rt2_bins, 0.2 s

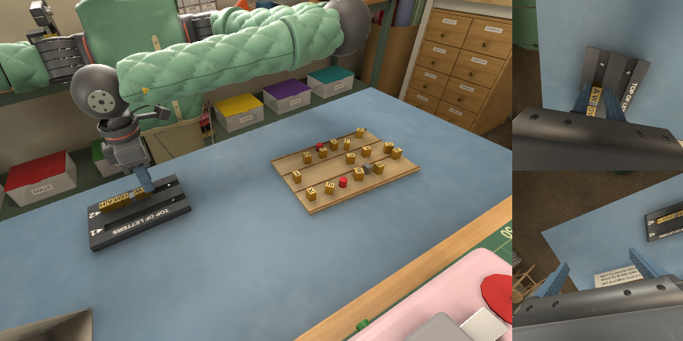R 632 -410 274, 0 0 -100, 0 100 0, 110. L 628 -66 55, 0 0 -100, 99 12 0, 26. Camera 1119 37 442, -72 22 -66, 36 93 -8

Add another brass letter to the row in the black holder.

0 128 128 128 128 128 128 0 135 143 137 128 128 137 194
